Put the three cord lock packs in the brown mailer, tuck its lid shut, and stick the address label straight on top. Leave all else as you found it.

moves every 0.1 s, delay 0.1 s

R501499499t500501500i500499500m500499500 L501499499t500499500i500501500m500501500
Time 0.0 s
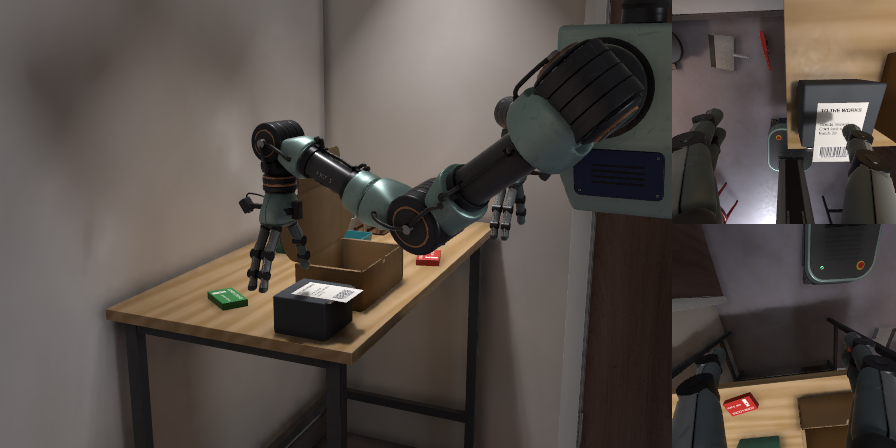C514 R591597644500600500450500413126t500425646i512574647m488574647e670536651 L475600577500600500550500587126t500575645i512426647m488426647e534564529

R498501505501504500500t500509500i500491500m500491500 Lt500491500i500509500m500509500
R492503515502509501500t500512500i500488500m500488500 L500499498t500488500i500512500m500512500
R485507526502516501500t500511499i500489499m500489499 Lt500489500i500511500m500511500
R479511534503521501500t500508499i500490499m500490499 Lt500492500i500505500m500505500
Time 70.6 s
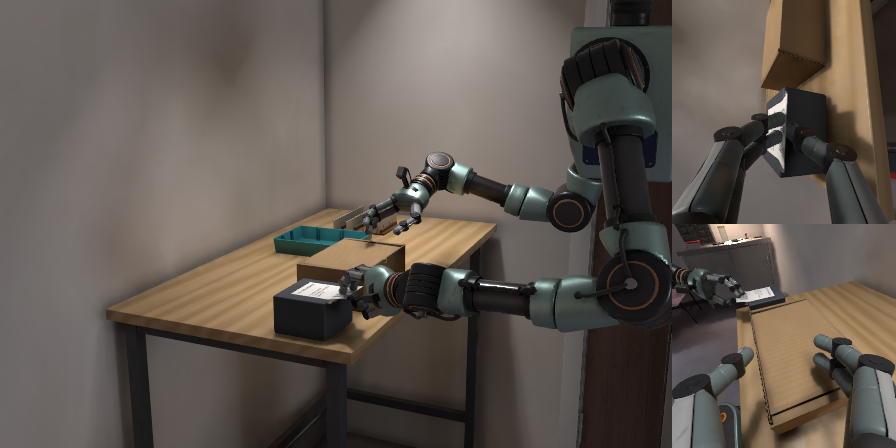C514 R524601661441541431426505567066t500458645i512540646m488541647e631592670 L506613587449529581531594485000t500507645i512494646m488492647e603584499

L501488499
L500484499
L500481500
L499480501
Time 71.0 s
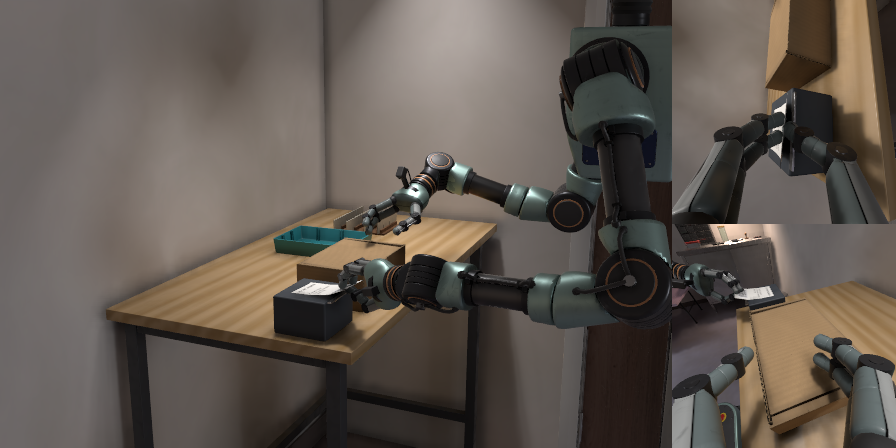C514 R524601661441541431426505567066t500458645i512540646m488541647e631592670 L505609586449530581531594485000t500507644i512494646m488493646e602582496

L498479502
L498476501500500501500
L498476500500498502500
L498482497501491504500
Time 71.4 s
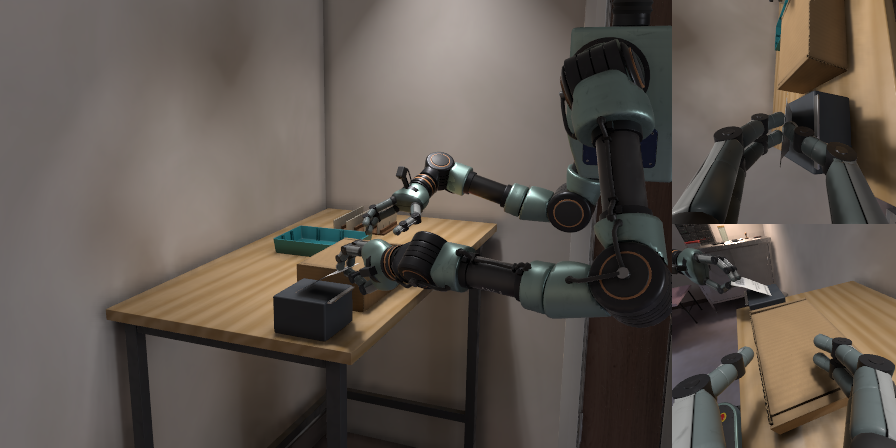C514 R524601661441541431426505567066t500458645i512540646m488541647e631592670 L504600587449530581531594485000t500507644i512494646m488493646e598579491

L498487493502485506500
L499490492503484507500
L499492493503484508500
L498494494502487506500
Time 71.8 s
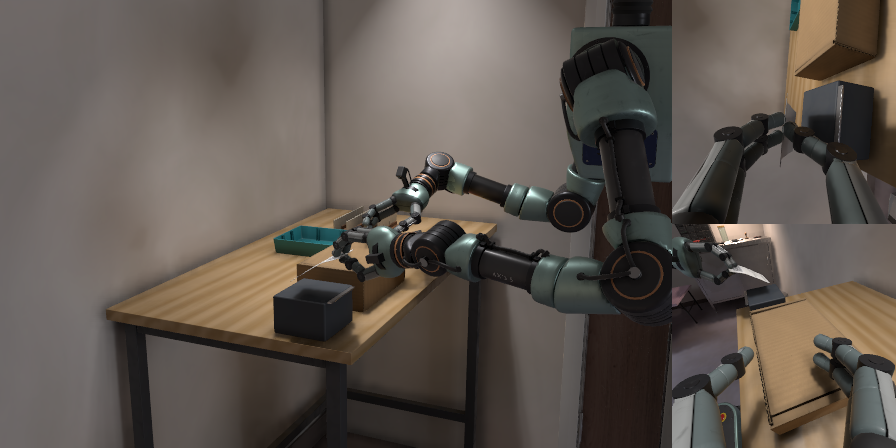C514 R524601660441541431426505567066t500458645i512540646m488541647e631592670 L503594584433523571525596492000t500507644i512494646m488493646e604580493

L499497496501493503500
L500498499
hold
hold
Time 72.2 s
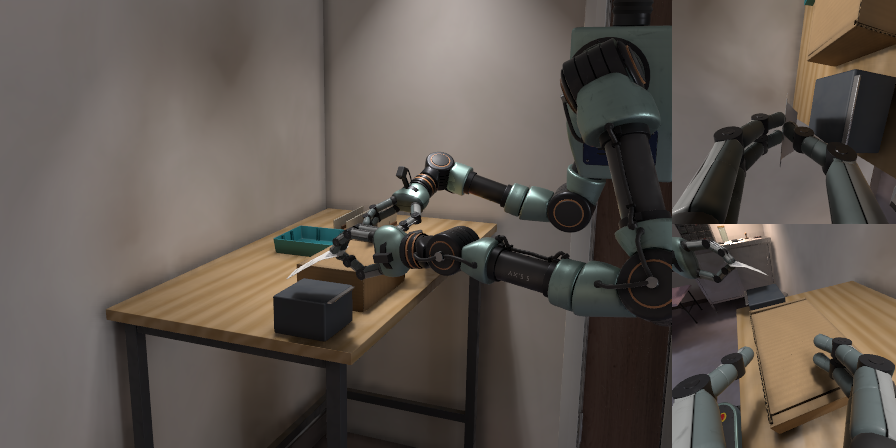C514 R524601661441541431426505567066t500458645i512540646m488541647e631592670 L502593582424518562521598497000t500507644i512494646m488493646e610583498

B500498497
B501491484
B502481467
B502473452
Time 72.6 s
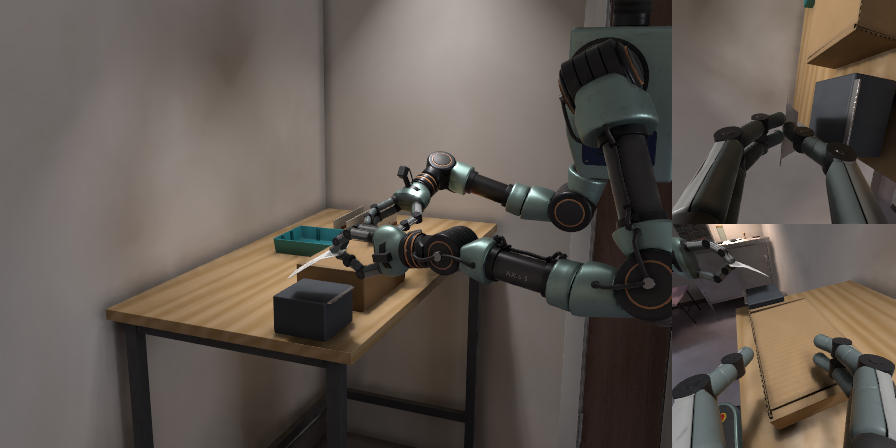C514 R526601663439542433427505568066t500458645i512540646m488541647e633592671 L502593586425518564521598497000t500507644i512494646m488493646e608583500

B502467442
B502465439
B502467441
B501474451
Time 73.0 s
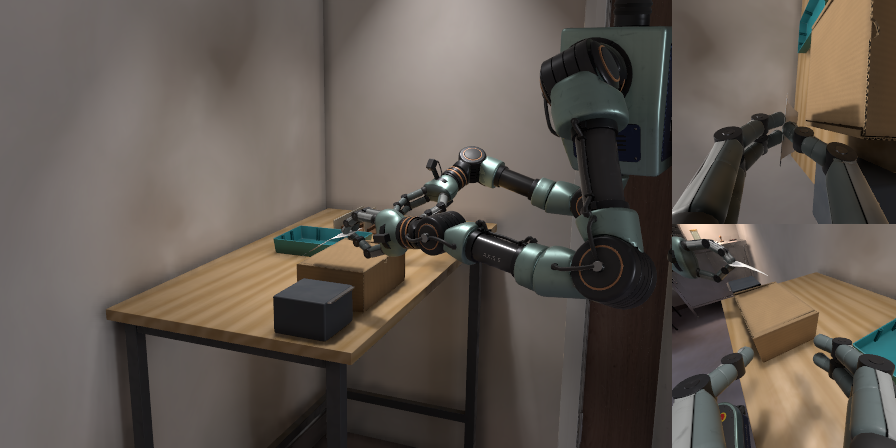C514 R545601695429541443439505579066t500458645i512540646m488541647e651592684 L508593622437518575520598493000t500507644i512494646m488493646e599583519

B501482466
R499498497500500500500 B501492486
hold
hold
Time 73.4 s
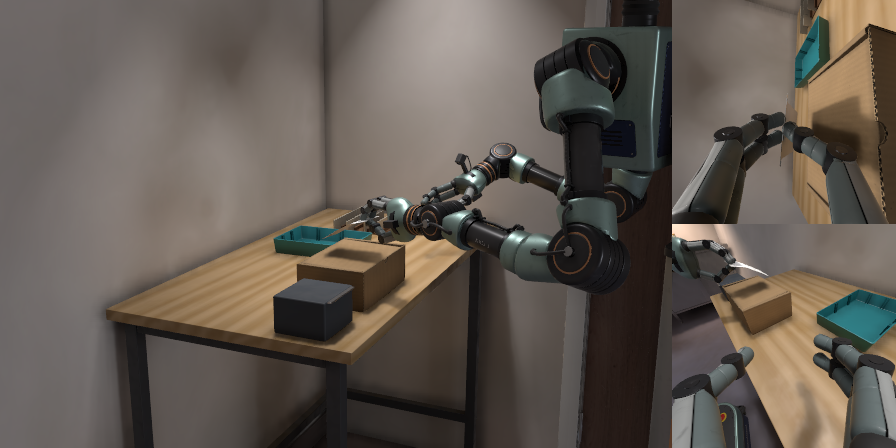C514 R561601713423541451448505585066t500458645i512540646m488541647e664592690 L516592644445518581519598491000t500507644i512494646m488493646e595583532

hold
hold
R502500501
hold
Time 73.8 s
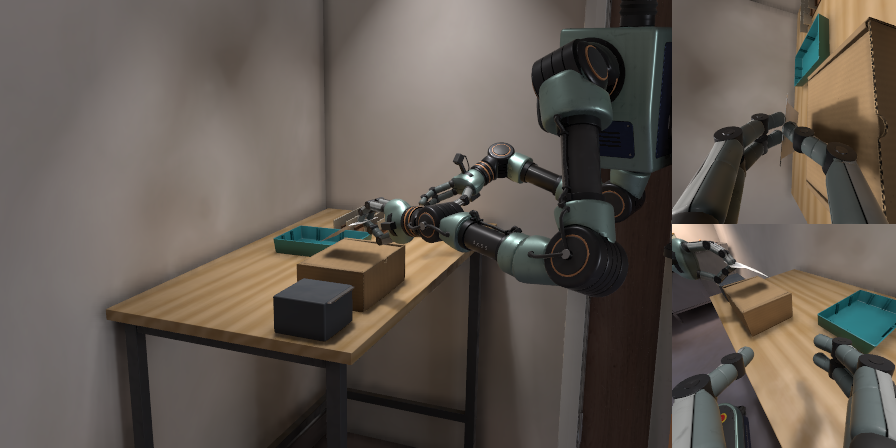C514 R559601711423541451448505585066t500458645i512540646m488541647e664592690 L515593643445518582519598492000t500507644i512494646m488493646e595583531

hold
hold
L503508500502500499500
L504517502504500498500
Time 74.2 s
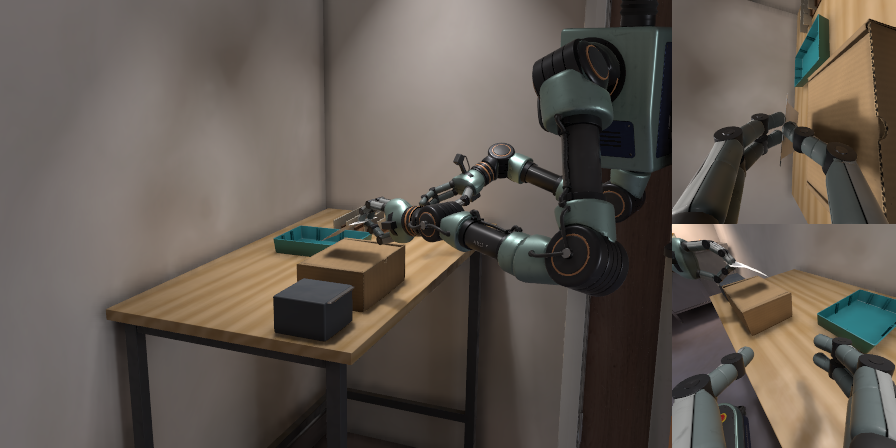C514 R559601712423541451448505585066t500458645i512540646m488541647e664592690 L515593643445518582519598491000t500507644i512494646m488493646e595583531

L504518502
L503513501501500498500
L501508500498500493500
L500504500494500487500
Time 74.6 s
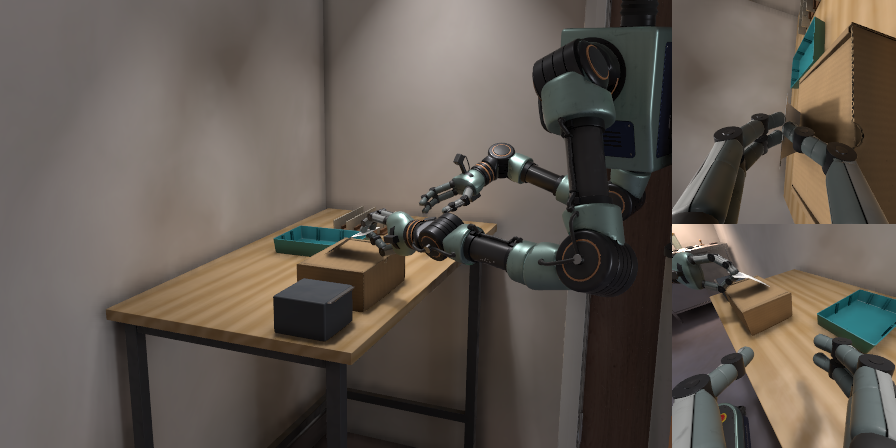C514 R560601712423541451448505585066t500458645i512540646m488541647e664592690 L517600644445516582522597495000t500507644i512494646m488493646e600586535

L499502500492500483500
L498502500491500482500
L498502500490500481500
L499502500490500480500
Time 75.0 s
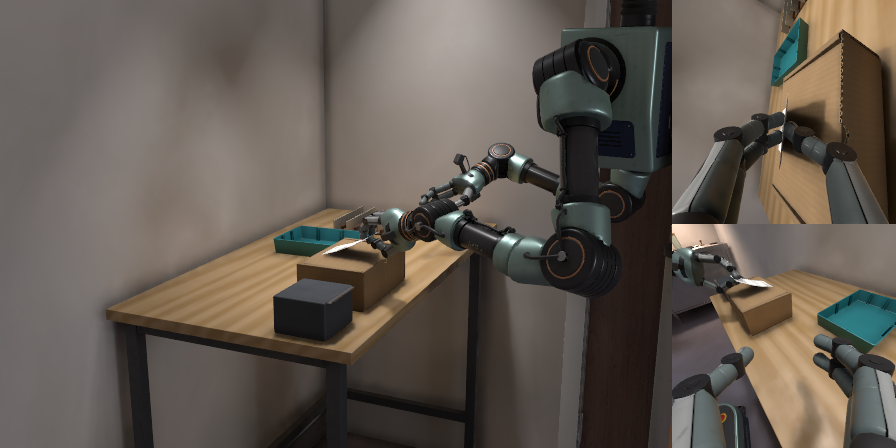C514 R559601712423541451448505585066t500458645i512540646m488541647e664592690 L516602644452537579543589485000t500507644i512494646m488493646e593585534

L499502500490500480500
L499502501490500481500
L499502501491500483500
L500502501493500486500
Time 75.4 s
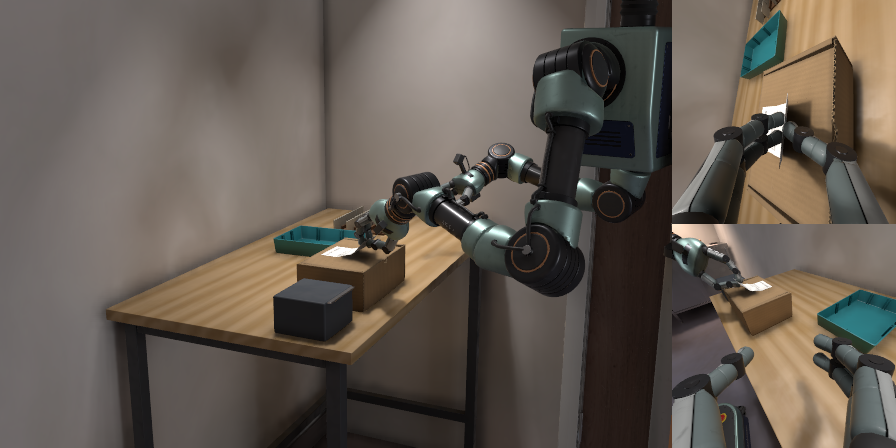C514 R559601712423541451448505585066t500458645i512540646m488541647e664592690 L515604644466561572568569474000t500507644i512494646m488493646e579585538

L500501500496500492500
hold
hold
hold
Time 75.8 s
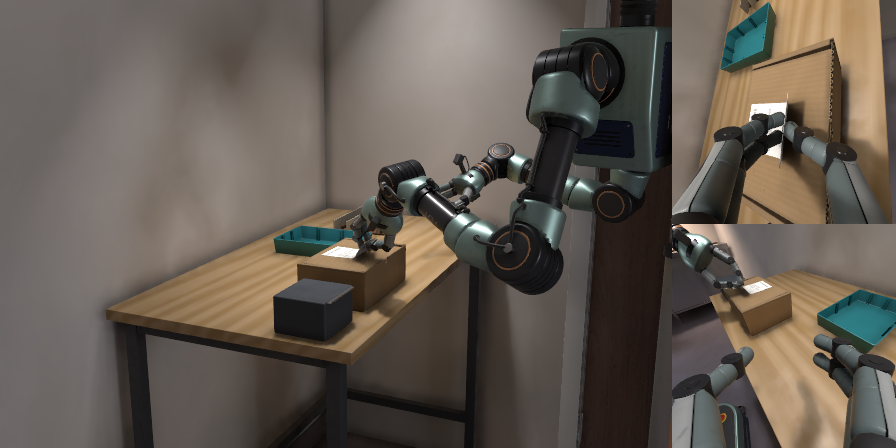C514 R559601712423541451448505585066t500458645i512540646m488541647e664592690 L515605644475569567576557470000t500507644i512494646m488493646e574585542

L499498501498501496500t500496498m500504498
L496498502496501492500t500499499i500502499m500501499
L493499503494501489500t500501500i500499500m500499500
L492500504493501486500t500502500i500498500m500497500
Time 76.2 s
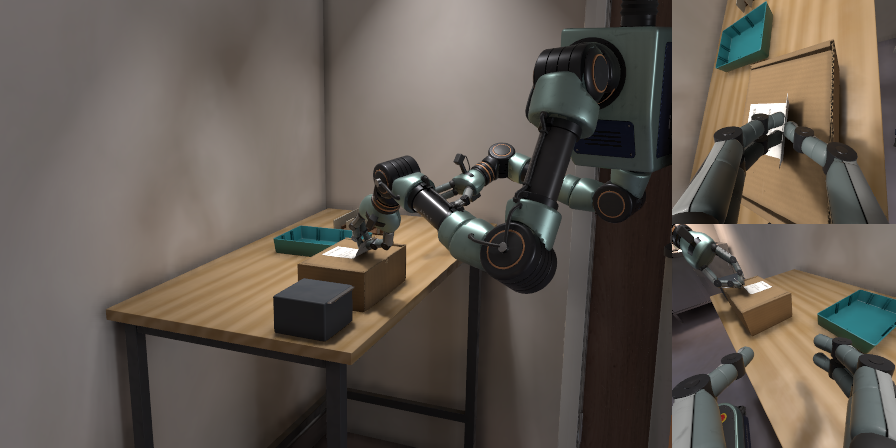C514 R560601711423541451448505585066t500458645i512540646m488541647e664592690 L515605645479573566579552467000t500507644i512494646m488493646e571585545

L492499504492501485500t500503500i500496500m500496500
L493501503492501485500t500505500i500496499m500495500
L495502502492502484500t500515501i500488500m500488500
L496503501492502484500t500519502i500488501m500489501
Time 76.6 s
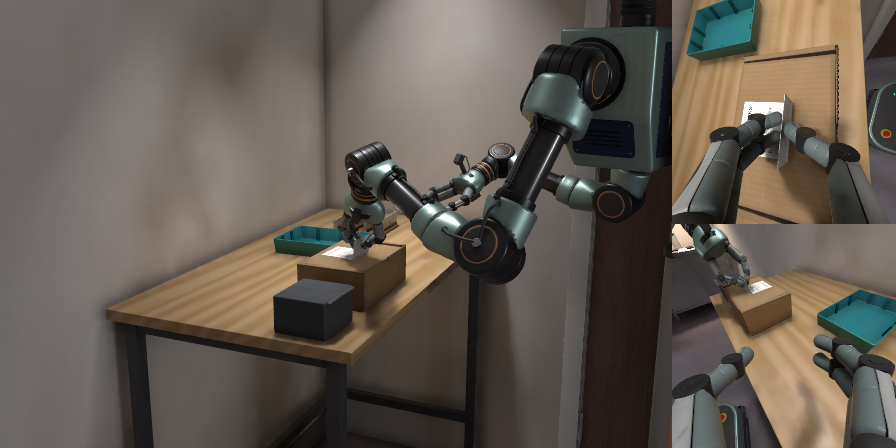C514 R559601712423541451448505585066t500458645i512540646m488541647e664592690 L511605647498582557587529462002t500508643i512490646m488489646e562586557

L497505501492501485500t500520503
L498507501492501486500t500517502m500496500
L499507501493501487500t500511502
L500503501495501490500t500504501
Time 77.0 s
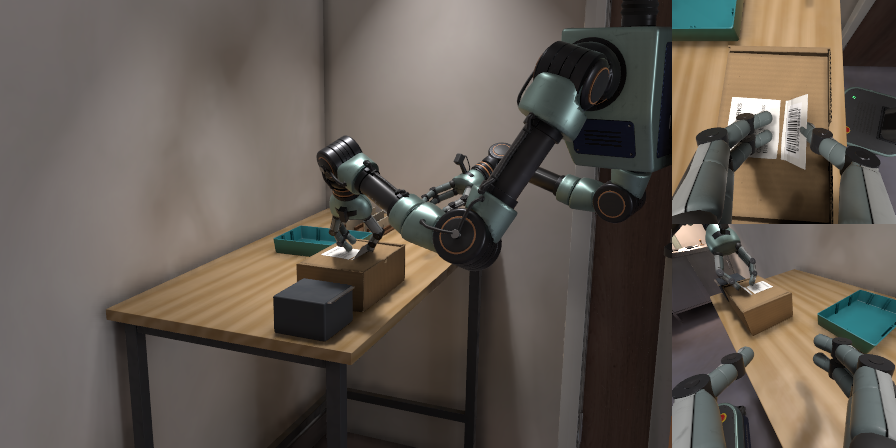C514 R560601711423541451448505585066t500458645i512540646m488541647e664592690 L510607647519586547590504457033t500529645i512479647m488479647e555584569

Lt500505500i500501500m500500501
L503501499499500499500t500497499i500503499m500502500
Lt500492498i500506498m500504499
Lt500490498i500506498m500505499
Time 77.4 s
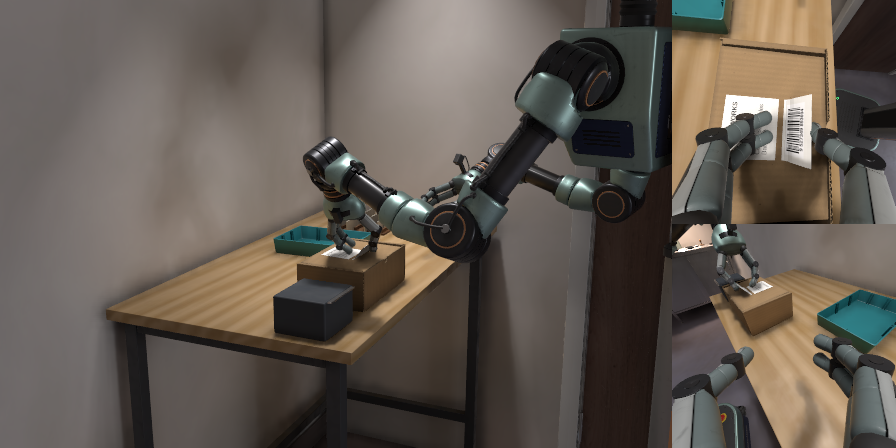C514 R559601712423541451448505585066t500458645i512540646m488541647e664592690 L510607647527586543590494456036t500533645i512479646m488480646e552583574

L500502500
L499502500
L500502499t500496500i500502500
L500503499m500501500
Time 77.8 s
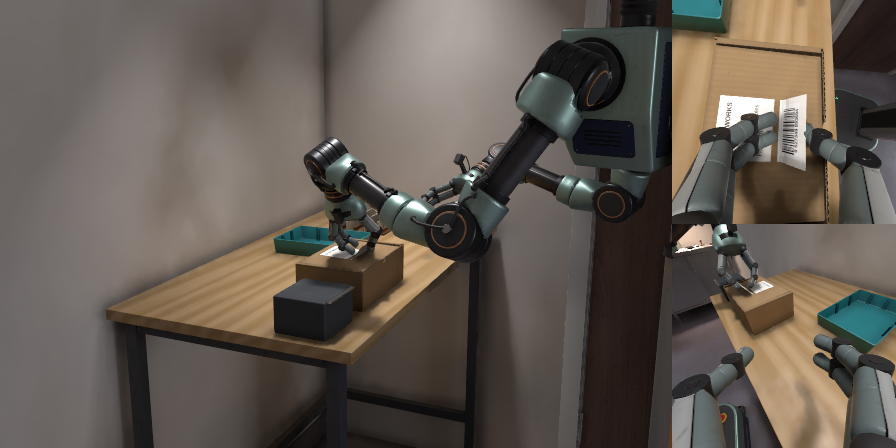C514 R560601712423541451448505585066t500458645i512540646m488541647e664592690 L511608647527586543590493456023t500525644i512485645m488485645e553583574

Lt500495500i500503500m500503500
hold
Lt500497500
Lt500506500i500499500m500499500
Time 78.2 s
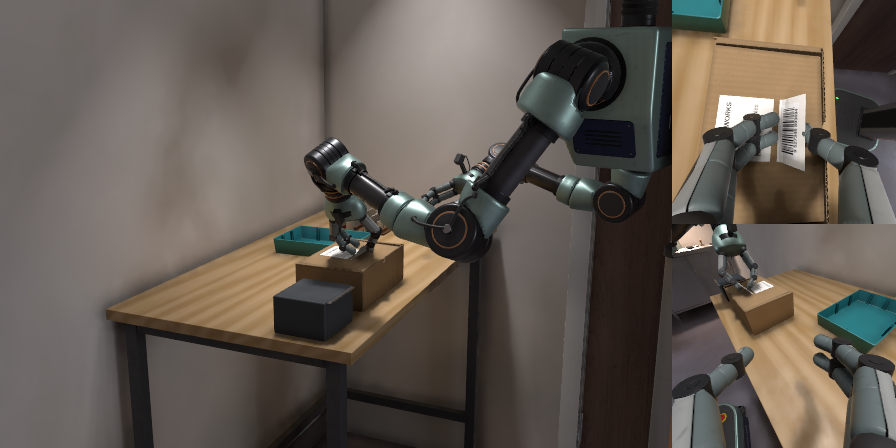C514 R560601712423541451448505585066t500458645i512540646m488541647e664592690 L511608647527586543590493456018t500523644i512487645m488487644e553583574

Lt500508501i500499500m500499500
Lt500508501
Lt500508501
Lt500508501
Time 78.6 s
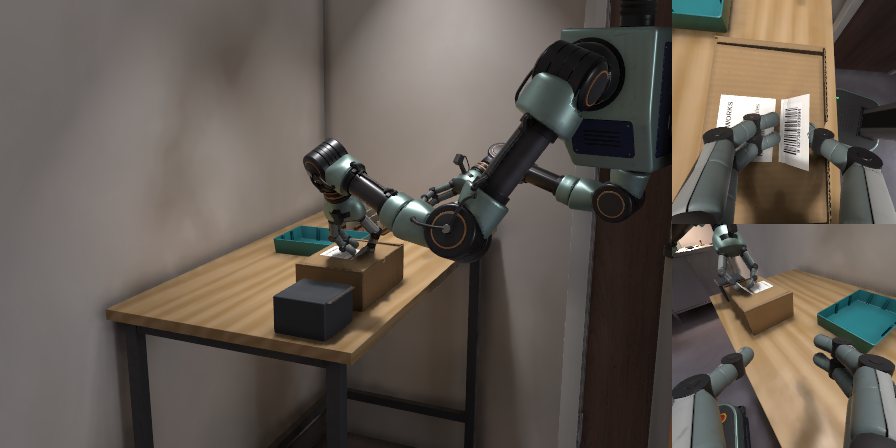C514 R559601712423541451448505585066t500458645i512540646m488541647e664592690 L510608647527586543590493456023t500528644i512487645m488489643e553583574

Lt500508501
L501500499t500508501
Lt500508500
Lt500508500m500497502
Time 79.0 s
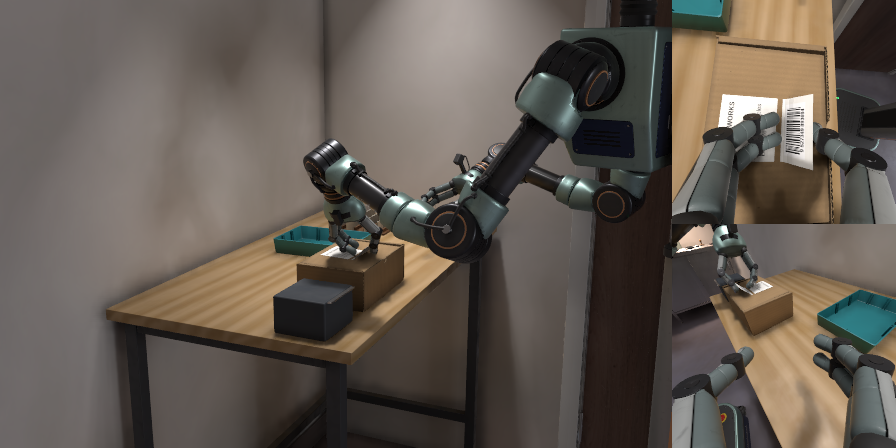C514 R559601712423541451448505585066t500458645i512540646m488541647e664592690 L510608647527586543590494456029t500535646i512487645m488491642e553583574

Lt500508500
Lt500508500
Lt500508499
Lt500508499
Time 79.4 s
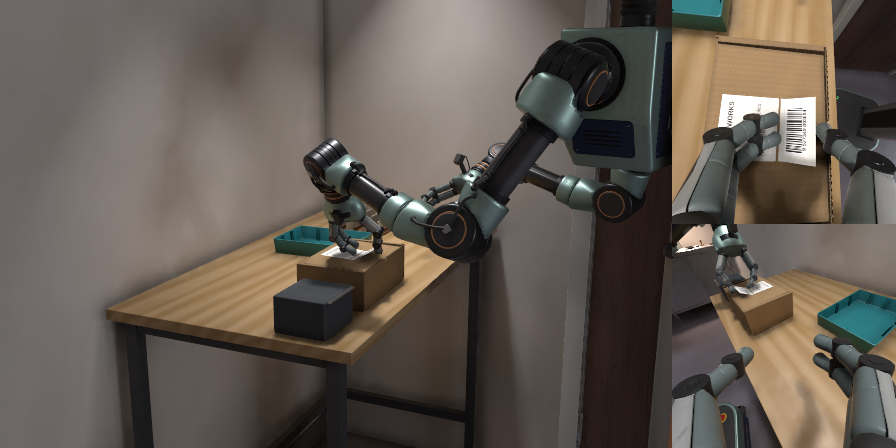C514 R560601712423541451448505585066t500458645i512540646m488541647e664592690 L510608647527586543590493456040t500545646i512487645m488490643e553583574

L502500499t500506500
L510501499
L518502498t500503500
L524503496t500503500m500498501
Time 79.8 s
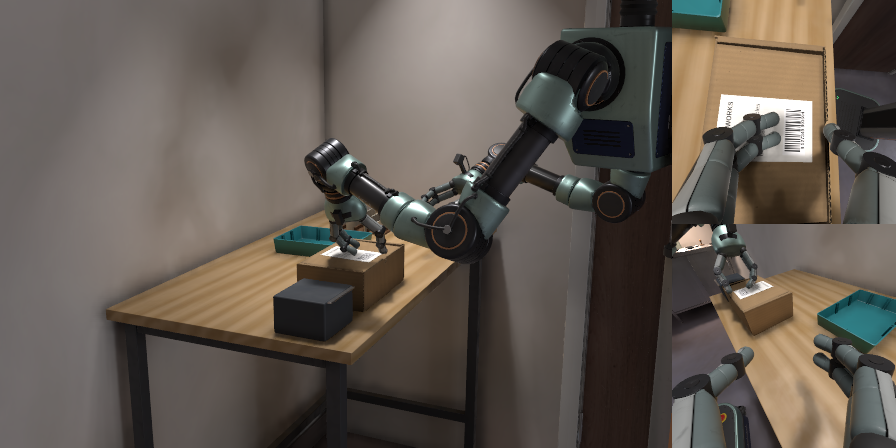C514 R559601712423541451448505585066t500458645i512540646m488541647e664592690 L511608647527586543590494456048t500553645i512487645m488489643e554583573

L523501495m500499501
L514494497t500502500
L503487500t500502500
L498488501
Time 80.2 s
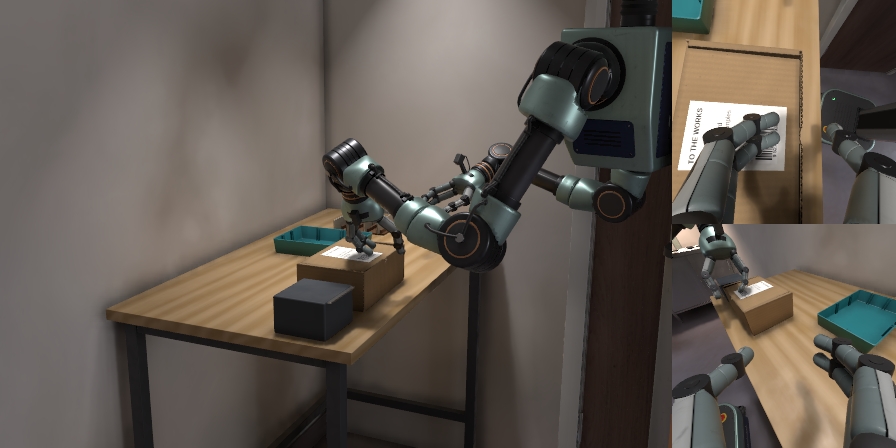C514 R560601711423541451448505585066t500458645i512540646m488541647e664592690 L520608645527586543590494456051t500556645i512487645m488488644e558586570

hold
Lt500502501
hold
L499499501t500502500
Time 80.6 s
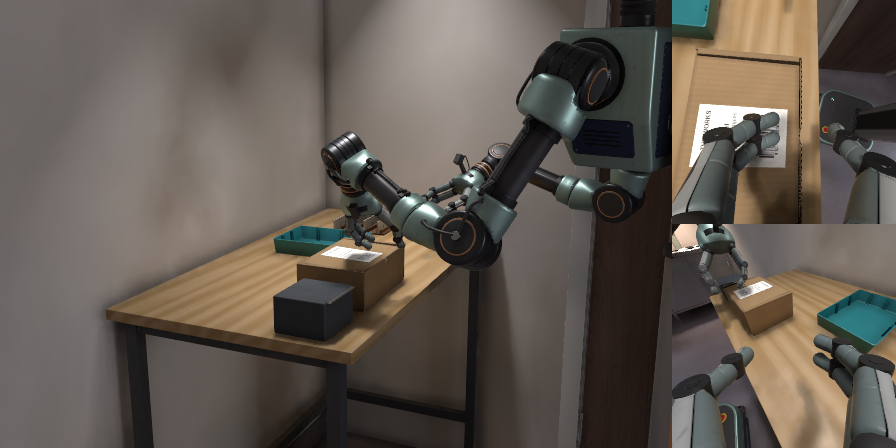C514 R559601712423541451448505585066t500458645i512540646m488541647e664592690 L519605646527586543590493456054t500559646i512487645m488488644e557585570

L488500507t500503500
L476500513t500503500
L468499516t500503500
L468500516t500503500
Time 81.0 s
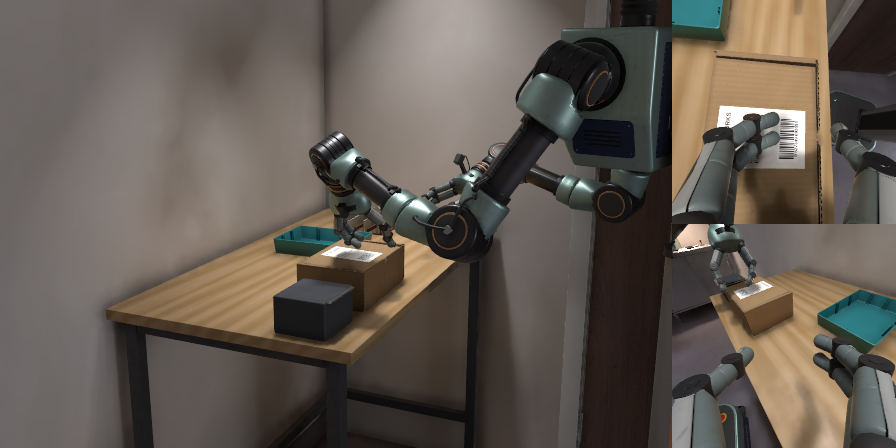C514 R559601712423541451448505585066t500458645i512540646m488541647e664592690 L511605650528586543590493456057t500562646i512487645m488488644e554583575

L476506512t500503500
L487511506t500503500
L505508497t500503500
L521503489t500503500
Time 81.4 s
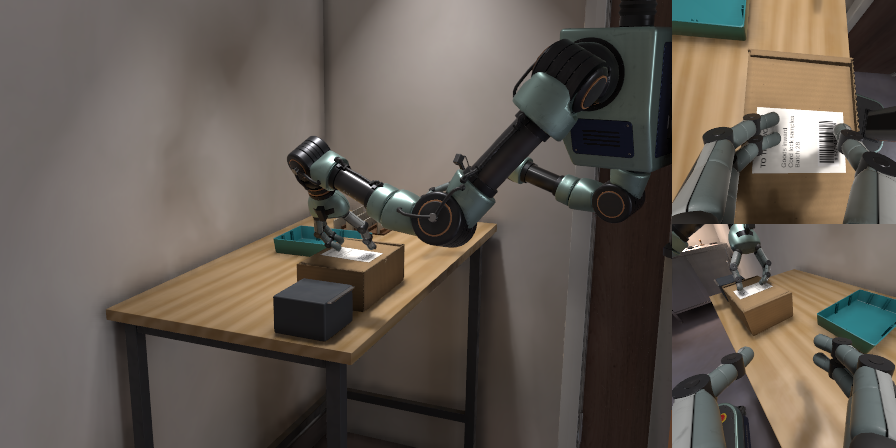C514 R559601712423541451448505585066t500458645i512540646m488541647e664592690 L502608654527586543590493456060t500566646i512487645m488490643e548579584

L529503485t500503499
L530503484t500503499
L530503485
L525502487499500499500
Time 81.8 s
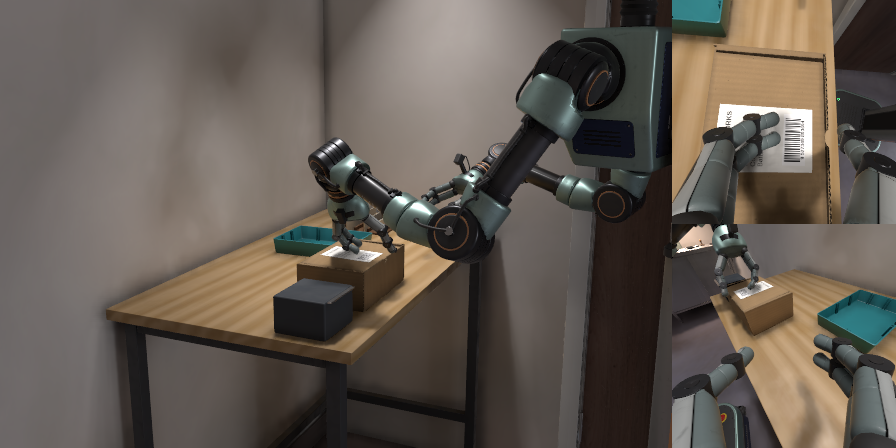C514 R560601711423541451448505585066t500458645i512540646m488541647e664592690 L513608649526586543590495456064t500569645i512487645m488489643e554584576

L508495492t500501500
L488488499
L467488506
L456495508
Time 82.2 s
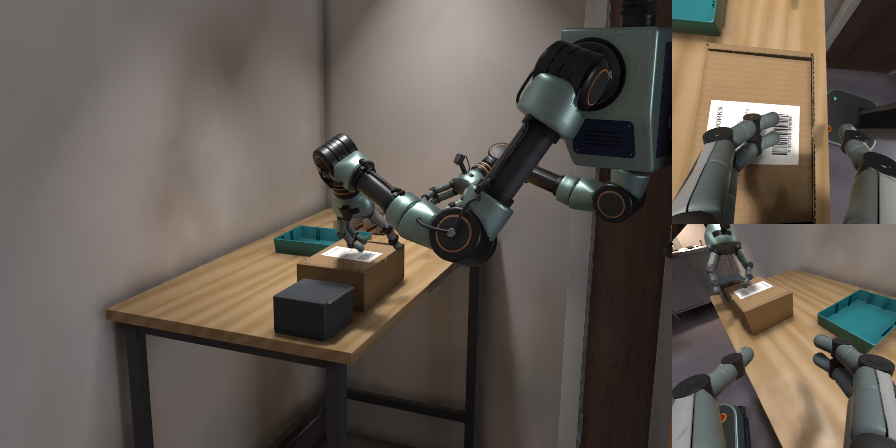C514 R560601712423541451448505585066t500458645i512540646m488541647e664592690 L513606647527586542590493457066t500570645i512487645m488488644e555584573

L465505506
L482511503
L504508496
L520503489
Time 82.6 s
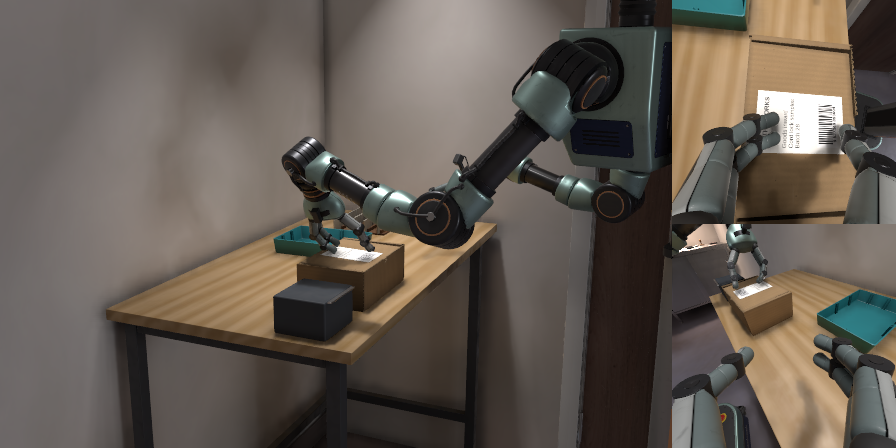C514 R559601712423541451448505585066t500458645i512540646m488541647e664592690 L500608649528586542590493456065t500570645i512487645m488490643e547578580

L528503485
L530503484
L529503486
L527502488
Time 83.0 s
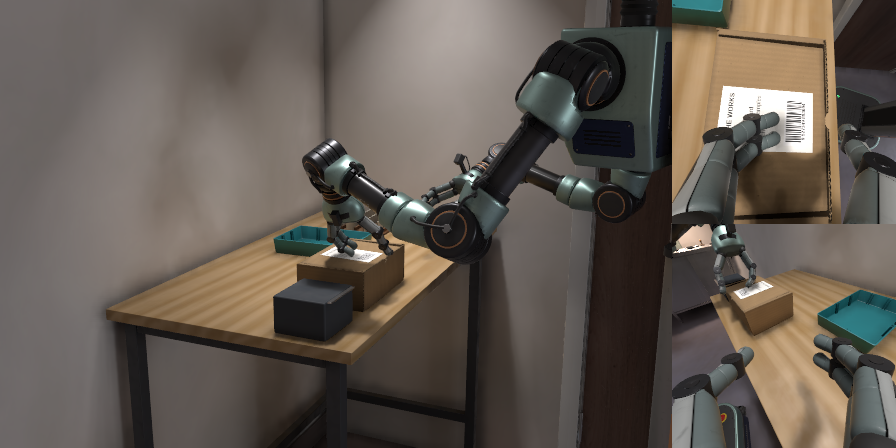C514 R560601711423541451448505585066t500458645i512540646m488541647e664592690 L511608644526587543590494457065t500570645i512487645m488489643e552582571

L512495500
L495488514
L479489532
L472495542
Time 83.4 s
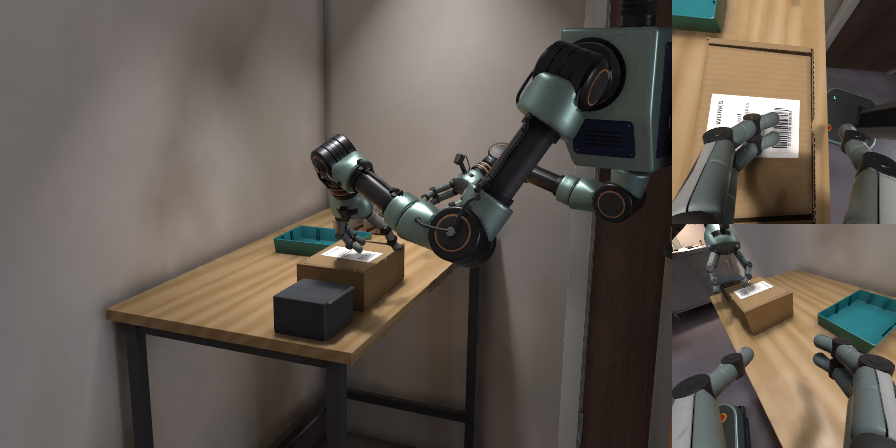C514 R560601711423541451448505585066t500458645i512540646m488541647e664592690 L512606646527586542590493457066t500570645i512487645m488488644e554583571

L479504535
L491511518
L507509501
L521503490
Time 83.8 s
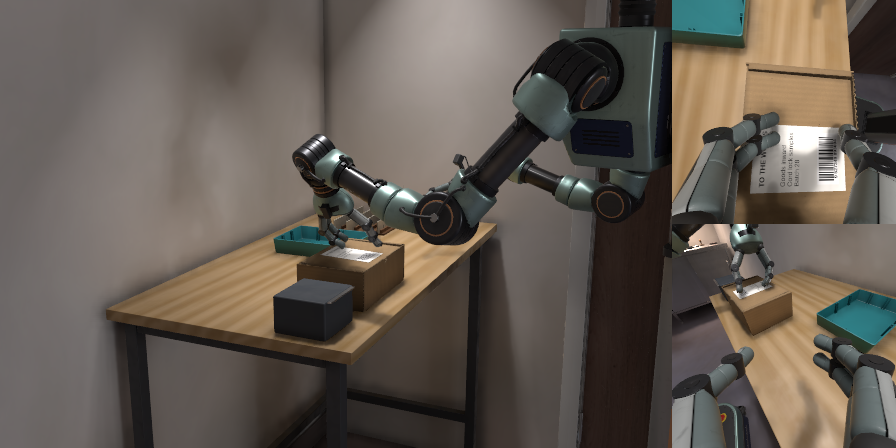C514 R559601712423541451448505585066t500458645i512540646m488541647e664592690 L505608659528586542590493456065t500570645i512487645m488490643e550579588

L528503485m500499500
L529503485
L529503485
L527503486m500500501
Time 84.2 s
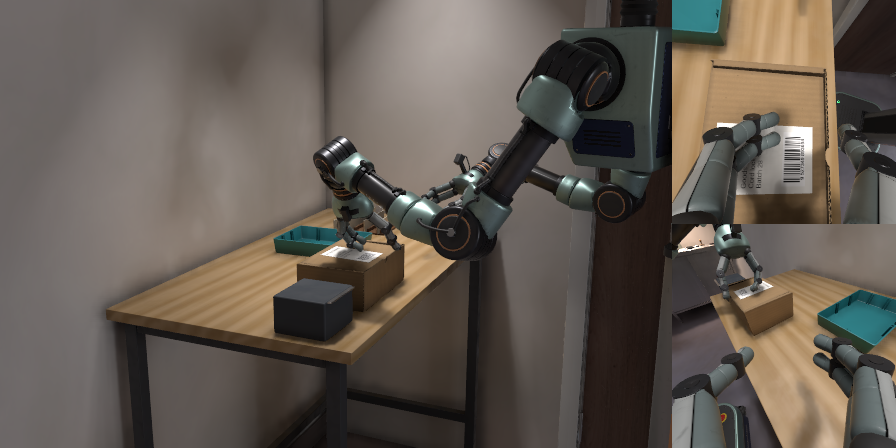C514 R560601712423541451448505585066t500458645i512540646m488541647e664592690 L516608654526587543590494457065t500570645i512487645m488489642e556585582

L518502490
hold
hold
hold
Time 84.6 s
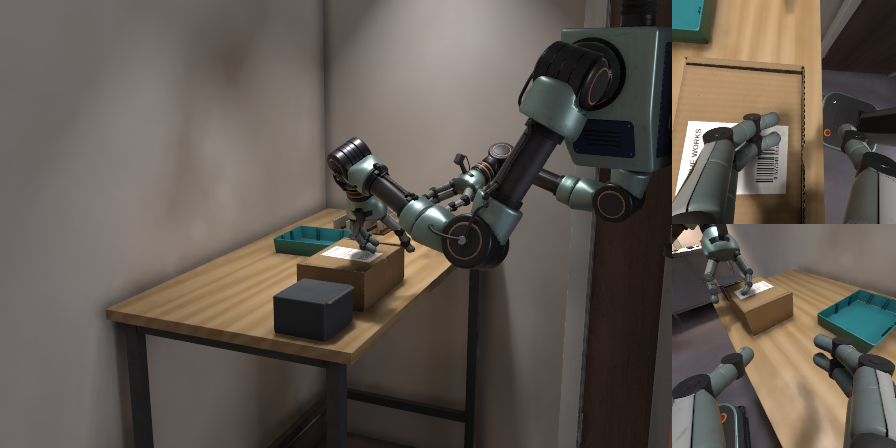C514 R560601712423541451448505585066t500458645i512540646m488541647e664592690 L521609651526587543590494457065t500570645i512487645m488489643e561587577

L502491498
L504479496501500501500
L509470487504500507500
L516469477506500513500
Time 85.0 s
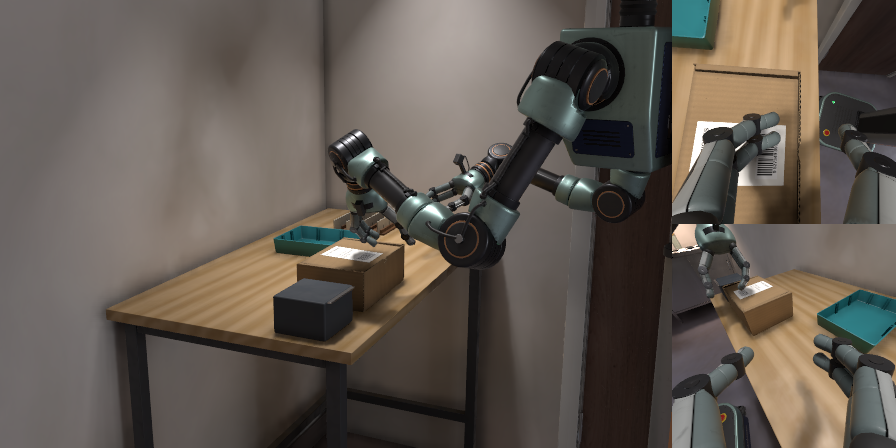C514 R559601712423541451448505585066t500458645i512540646m488541647e664592690 L522603650525586544590496457065t500570645i512487645m488489643e559587576

L519473474508500515500
L520478474508500515500
L518482476507500514500
L515485480506500512500
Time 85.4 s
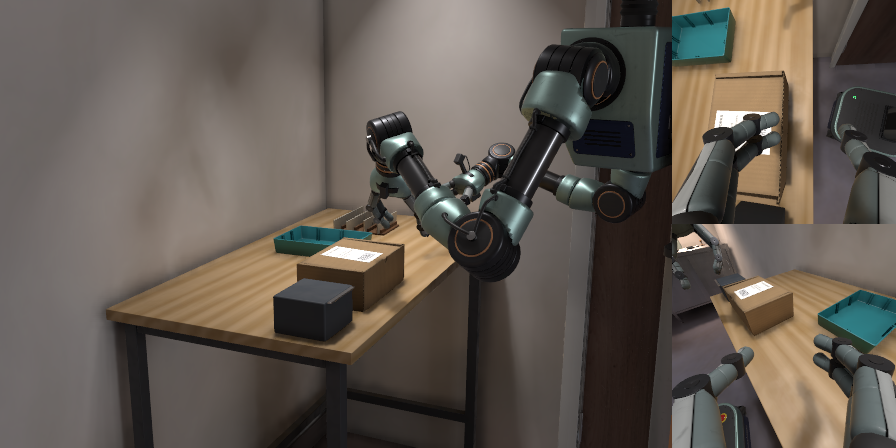C514 R560601711423541451448505585066t500458645i512540646m488541647e664592690 L529592639504585553588522458065t500570645i512487645m488489643e560583551

L512489485505500509500
L508493492503501505500
L504497498
L501499501501500500500
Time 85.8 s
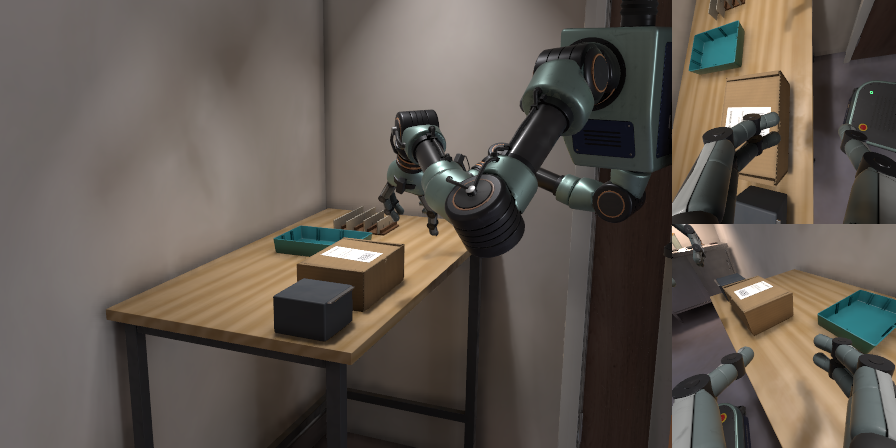C514 R559601711423541451448505585066t500458645i512540646m488541647e664592690 L533588634495582557585534459065t500570645i512487645m488489643e555564527

hold
hold
hold
hold
hold
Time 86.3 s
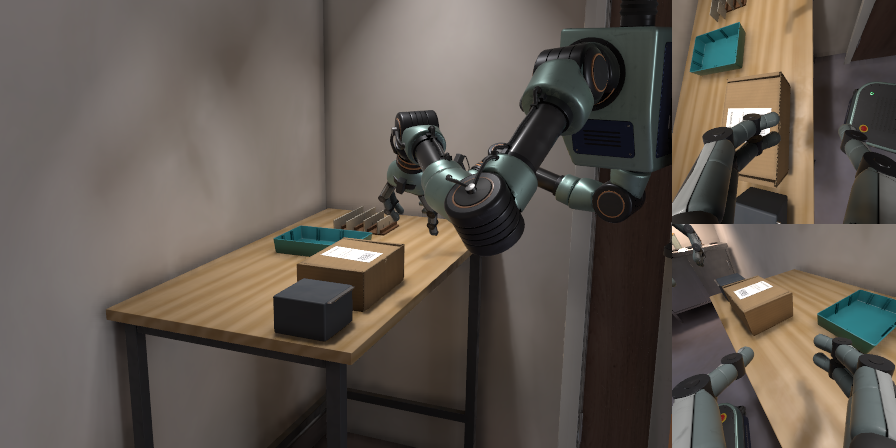C514 R559601712423541451448505585066t500458645i512540646m488541647e664592690 L533588634495581558585534459065t500570645i512487645m488489643e555563527

hold
hold
L501499499
hold
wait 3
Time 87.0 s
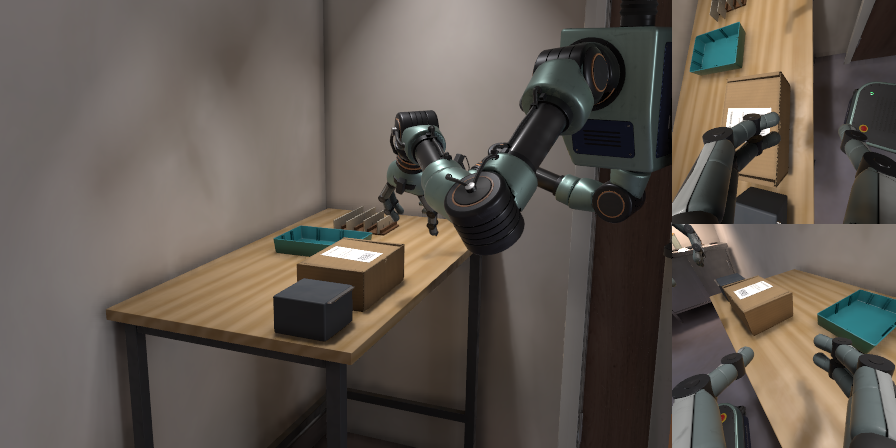C514 R559601711423541451448505585066t500458645i512540646m488541647e664592690 L533588634495581558585534459065t500570645i512487645m488489643e555563526

hold
hold
hold
hold
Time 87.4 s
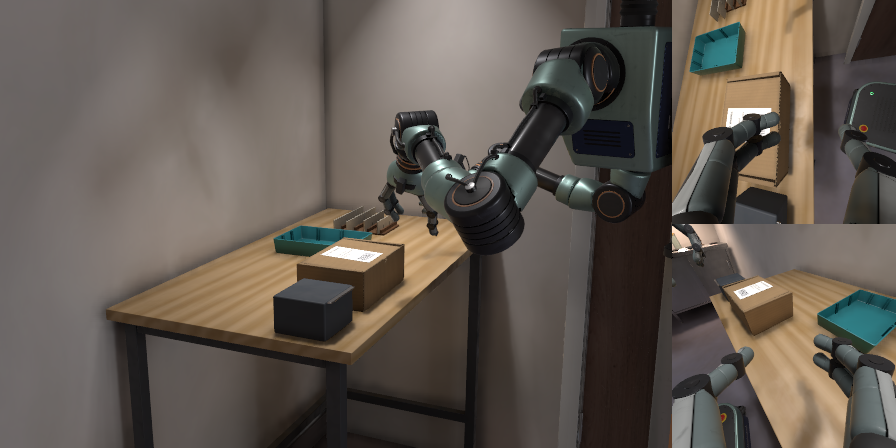C514 R559601712423541451448505585066t500458645i512540646m488541647e664592690 L533588634495581558585534459065t500570645i512487645m488489643e555563526

done
